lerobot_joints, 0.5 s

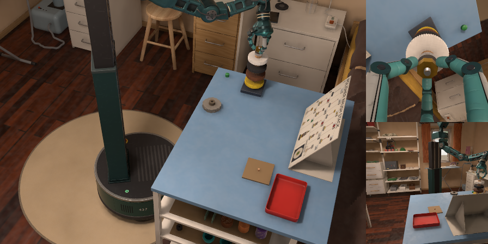R joints -8 55 48 -41 -104 -93, 636 11 255, 0 0 -100, -2 100 0, 36, tips 0 -27 152, 23 13 152, -22 13 152. Torso joints 763. Base. Camera 2 -1736 1545, 10 70 -70, 99 -14 1
{"j1.pos": -8.3, "j2.pos": 54.6, "j3.pos": 47.8, "j4.pos": -41.0, "j5.pos": -104.0, "j6.pos": -92.9, "grip.pos": 24, "thumb_x.pos": 0.0, "thumb_y.pos": -26.6, "thumb_z.pos": 152.3, "index_x.pos": 23.0, "index_y.pos": 13.3, "index_z.pos": 152.1, "middle_x.pos": -22.3, "middle_y.pos": 12.9, "middle_z.pos": 152.3, "t1.pos": 762.9, "forward.pos": 0.0, "left.pos": 0.0, "turn_left.pos": 0.0}

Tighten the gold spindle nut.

{"j1.pos": -5.2, "j2.pos": 40.3, "j3.pos": 77.1, "j4.pos": -20.9, "j5.pos": -82.7, "j6.pos": -150.6, "grip.pos": 32, "thumb_x.pos": 0.0, "thumb_y.pos": -32.6, "thumb_z.pos": 152.3, "index_x.pos": 28.0, "index_y.pos": 16.3, "index_z.pos": 152.1, "middle_x.pos": -26.6, "middle_y.pos": 15.5, "middle_z.pos": 152.2, "t1.pos": 762.8, "forward.pos": 0.1, "left.pos": 0.0, "turn_left.pos": 0.0}
